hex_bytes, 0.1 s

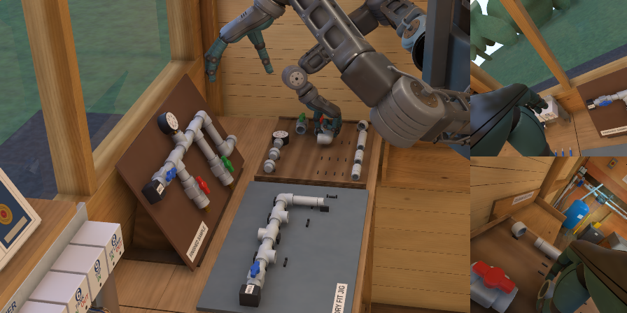R 245 1059 2096, 0 100 0, 97 0 -23, 16, tips 15 25 124, 16 68 125, 7 44 70, -10 40 62. L -16 554 1398, 0 100 0, 100 0 10, 96, tips 15 12 123, 21 -106 124, 4 -106 125, -13 -107 122. Base. Camera 1107, -2 47 88, 100 5 0

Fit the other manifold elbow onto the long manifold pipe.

7C9806749800800800FBD8008008008008008008008017E98008017E9800800800800800800000800800800800800800800800800800800800800800800
